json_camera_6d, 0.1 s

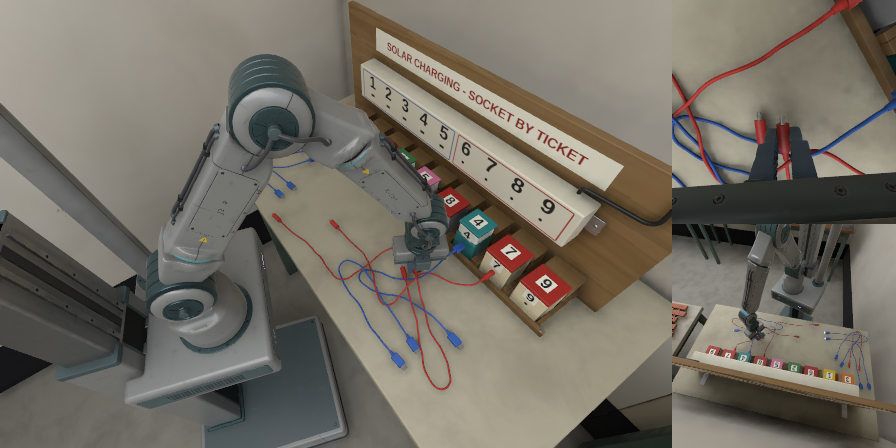R 189 102 830, 10 52 85, 99 -10 -6, 11. Base. Camera 784, -10 -59 -80
{"arm": {"position": [0.189, 0.102, 0.830], "rotation": [-0.053, -0.849, 0.525, 0.994, -0.097, -0.056], "gripper": 0.011}, "base": [0.000, 0.000, 0.000]}

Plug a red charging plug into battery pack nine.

{"arm": {"position": [0.191, 0.103, 0.828], "rotation": [-0.036, -0.851, 0.524, 0.994, -0.083, -0.067], "gripper": 0.000}, "base": [0.000, 0.000, 0.000]}
